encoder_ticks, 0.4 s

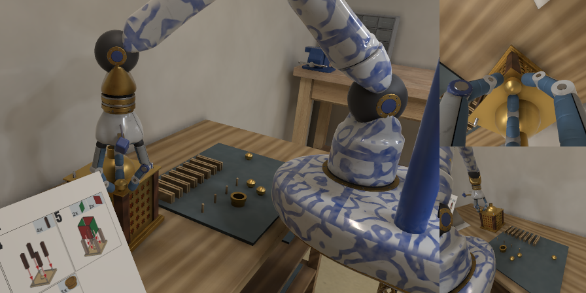R joints -35 37 7 93 -6 50 27, 445 326 167, 1 0 -100, 95 31 1, 30, tips 0 -23 147, 20 11 147, -19 12 146. Torso joints 576. Base. Camera -58 820 542, 46 -80 -39, -85 -52 6
1647,2465,2130,3106,1980,2621,2355,30,0,-23,147,20,11,147,-19,12,146,576,0,0,2048

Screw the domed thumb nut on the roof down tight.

1756,2484,2282,3100,1866,2641,1802,30,0,-23,147,20,12,146,-19,11,146,576,0,0,2048
